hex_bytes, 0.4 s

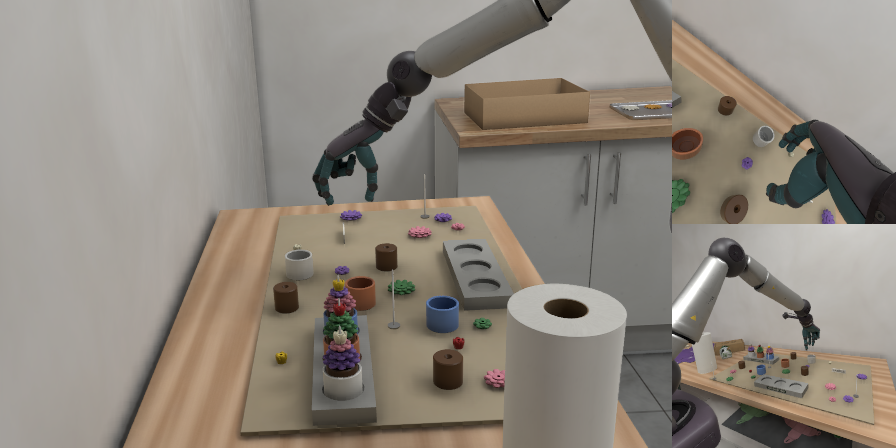R 1 423 1246, 1 100 0, -100 1 2, 56, tips 15 12 124, 24 82 125, 6 83 125, -10 40 65, -22 39 59. Base. Camera 575, -2 36 93, 100 5 0

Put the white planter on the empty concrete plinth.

8B6B5DA4D8047F27E16128008008008008008008008008008008008007FE80080F800800800
